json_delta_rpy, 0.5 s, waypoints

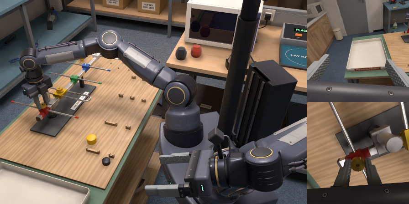R 594 -440 149, 0 0 -100, -80 -60 0, 27. L 295 255 421, 84 -44 -31, -52 -81 -27, 110. Base. Camera 435 667 972, -23 -75 -62, -96 28 1

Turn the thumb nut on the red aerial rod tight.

{"right": {"position": {"x": -0.3, "y": -0.3, "z": -0.1}, "rotation": {"roll": 0.0, "pitch": 0.0, "yaw": -65.2}, "grip": 0.13}, "left": {"position": {"x": 0.2, "y": -0.1, "z": 0.0}}, "base": {"forward": -0.1, "left": 0.0, "turn_left": 0.0}}
